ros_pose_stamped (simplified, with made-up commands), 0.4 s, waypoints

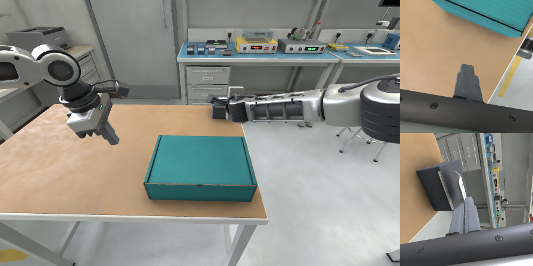R 723 -119 147, 94 -2 -35, 35 -1 94, 0. L 465 233 165, 13 -12 -98, -99 -11 -12, 0. Base. Head 0 40. Camera 125 0 474, 77 0 -64, 0 -100 0
right_pose: {position: {x: 0.7231, y: -0.1191, z: 0.1466}, orientation: {x: 0.588, y: 0.572, z: 0.401, w: 0.408}}
right_gripper: {position: 0.0000}
left_pose: {position: {x: 0.4652, y: 0.2331, z: 0.1653}, orientation: {x: -0.741, y: 0.666, z: -0.088, w: 0.000}}
left_gripper: {position: 0.0000}
base: {forward: 0.0000, left: 0.0000, turn_left: 0.000}
head: {pan: -0.001, tilt: 0.699}

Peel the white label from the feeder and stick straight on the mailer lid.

right_pose: {position: {x: 0.5821, y: -0.0701, z: 0.1723}, orientation: {x: 0.588, y: 0.572, z: 0.400, w: 0.408}}
right_gripper: {position: 0.0012}
left_pose: {position: {x: 0.4795, y: 0.2098, z: 0.1651}, orientation: {x: -0.726, y: 0.685, z: -0.056, w: 0.000}}
base: {forward: -0.0001, left: 0.0000, turn_left: 0.000}
head: {pan: -0.004, tilt: 0.699}
